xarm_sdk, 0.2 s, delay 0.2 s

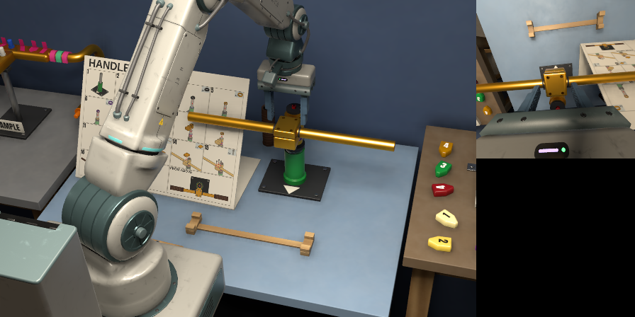R 570 -135 1009, 0 0 -100, 1 100 0, 62. Base. Camera -579 -460 1860, 73 28 -63, 31 -95 -6
arm.set_servo_cartesian([569.9, -135.1, 1009.3, -179.8, 0.0, 179.6])
arm.set_gripper_position(479)
base.move(0.0, 0.0, 0.0)

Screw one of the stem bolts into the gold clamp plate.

arm.set_servo_cartesian([590.5, -135.5, 1009.3, -179.8, 0.0, 179.6])
base.move(-21.7, 0.0, -0.1)
